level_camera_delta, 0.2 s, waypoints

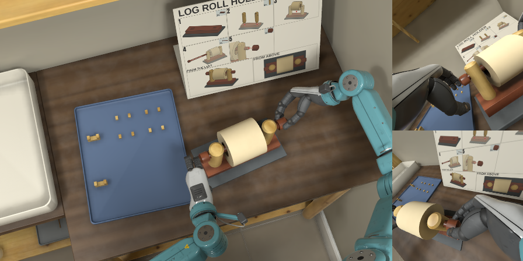R 242 1248 480, -54 55 -64, -41 50 77, 22, tips 17 27 125, 20 65 126, 4 64 125. L 12 1264 339, -1 85 53, 36 50 -79, 46, tips 16 -16 124, 21 -77 126, 4 -77 125. Base. Camera 1370, 0 94 34, 100 0 0

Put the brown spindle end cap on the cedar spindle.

R495500497500500500485t501520494i500491497m500492497 L500500500500500500501t500500501i500500500m500500500 B499499500
